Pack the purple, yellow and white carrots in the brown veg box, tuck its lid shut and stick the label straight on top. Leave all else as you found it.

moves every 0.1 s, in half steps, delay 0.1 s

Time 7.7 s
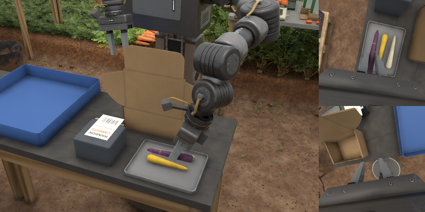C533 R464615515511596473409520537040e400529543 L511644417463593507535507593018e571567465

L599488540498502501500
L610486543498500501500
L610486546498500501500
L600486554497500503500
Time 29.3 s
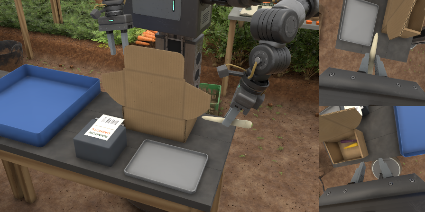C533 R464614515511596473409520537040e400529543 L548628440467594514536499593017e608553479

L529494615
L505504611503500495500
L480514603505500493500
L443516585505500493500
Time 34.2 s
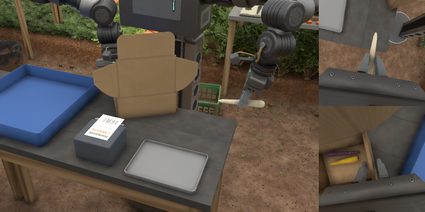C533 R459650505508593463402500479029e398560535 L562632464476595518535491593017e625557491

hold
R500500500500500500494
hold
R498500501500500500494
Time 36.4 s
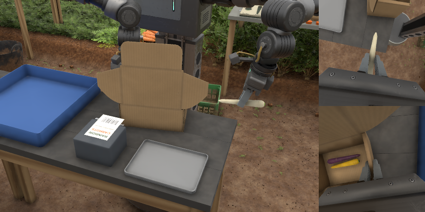C533 R471650496492593464402500521009e425555525 L562632464476595518535491593017e625557491

R529500481499524498500
R526500484499520498500
R518500487500514500500
R512498492500508500500
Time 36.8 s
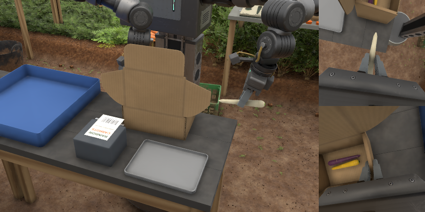C533 R476650492487593465406500534009e433556524 L562632464476595518535491593017e625557491

hold
hold
hold
hold
R498500501498500501531
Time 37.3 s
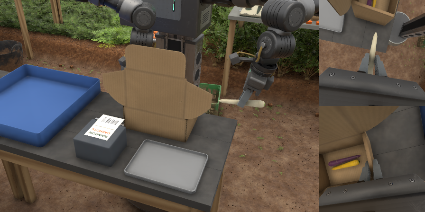C533 R477650492487593465406500535009e434556524 L562632464476595518535491593017e625557491

hold
hold
hold
hold
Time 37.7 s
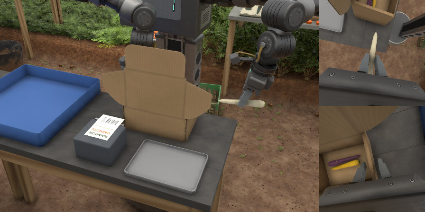C533 R477650492487593465406500535040e434556524 L562632464476595518535491593017e625557491

hold
R500498500 L497500503
R501486504 L481500508
R503470510e505462506 L458502515
R502452521502500499500e505436512 L430502525
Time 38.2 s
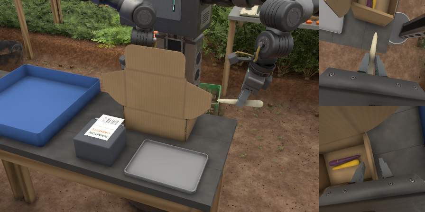C533 R477647493487593465406500535040e434553524 L559632465476595518535491593017e623556489

R499436533502500496500e491428518 L409502535
R485426544504500489500e454434523 L397502540
R471422553507500484500e421436533 L393506541
R458422559509500479500e407422547 L389504539
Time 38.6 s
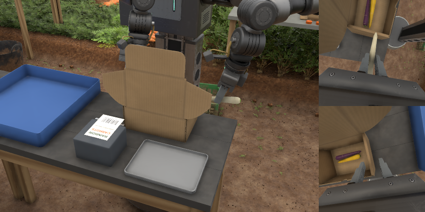C533 R475633501492594467407505535040e427540529 L540633472476595518535491593017e612553481

R455422561509500477500e398424560 L390504540
R457424560509500477500 L393502541
R461430556508500478500 L394506539
R471450540506500485500 L402510536
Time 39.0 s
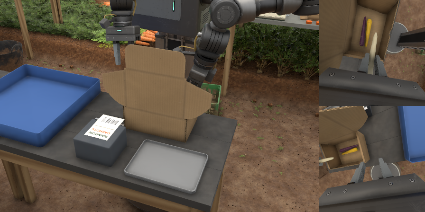C533 R467619512507596471408517536040e407527541 L519634480476595518535491593017e595552472

R481470524505500490500 L411518534e412502470
R492488509 L440540525e434518477
L469564516e455536483
L492582509e481552487
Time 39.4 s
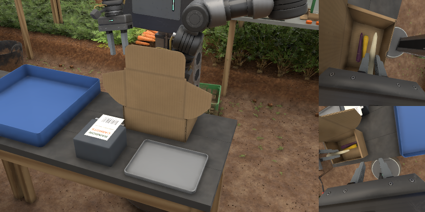C533 R464615515511596473409520536040e401526545 L505641485476595518535491593017e580555467

L504586507e488560492
L505578506500498500500e495556494
L502566506e493544495
L501548504
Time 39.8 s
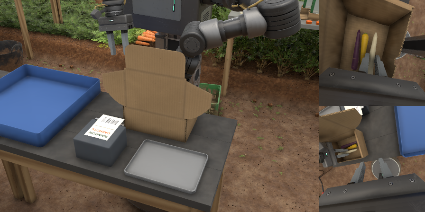C533 R464615515511596473409520536040e401526545 L506657487476595518535491593017e578566466

L500530503
L501516502
hold
hold
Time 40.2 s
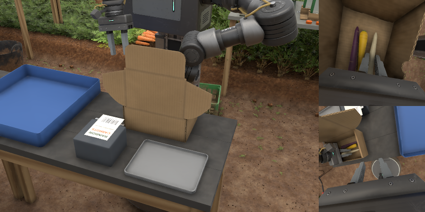C533 R464615515511596473409520536040e401526545 L506661487476595518535491593017e577568466

hold
R500500500500500500490 L500498500500500500510
hold
hold
hold
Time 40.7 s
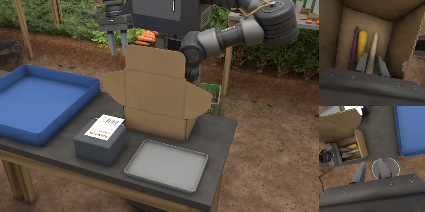C533 R464615515511596473409520536030e401526545 L506661487476595518535491593027e577568466

R488498502498494501500 L500494500
R470498502500484503500 L500482500
R439498502500468506500 L499458498
R409498504499454508500 L496432495
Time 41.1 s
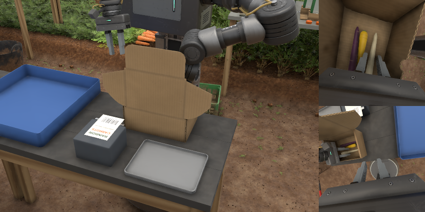C533 R459614515511596474405518526030e395527548 L506658487476595518534491593027e578566466

R387498506499442511500 L494406492498502501500
R382498506500438513500e410516576 L493390495e512424508
R385496506500436513500e423510576 L487382503500510506500e512422514
R392494505500436513500 L480382517499522511500e511428517
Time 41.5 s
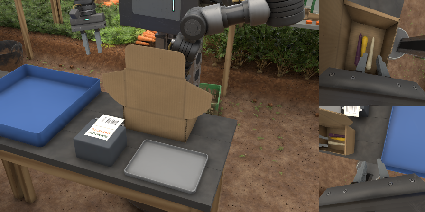C533 R436614516514597479401511487030e377530562 L504637486474595518537493593027e581552468

R410490505500436513500 L475386523496532517500e514440517
R440482503499436514500 L478398524496536519500e518452519
R470474502499436514500 L484422516497532518500
R491472502499436514500 L495452507499522511500
